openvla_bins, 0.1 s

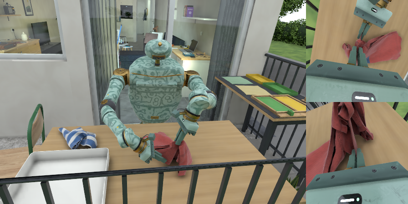R 49 270 885, 79 53 30, 5 43 -90, 3. L 111 175 838, -37 87 33, -22 -43 88, 6. Base. Camera 1461, 4 -90 -43

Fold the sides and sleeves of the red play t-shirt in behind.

128 128 128 128 128 128 12 128 127 127 128 128 128 16 128 128 128
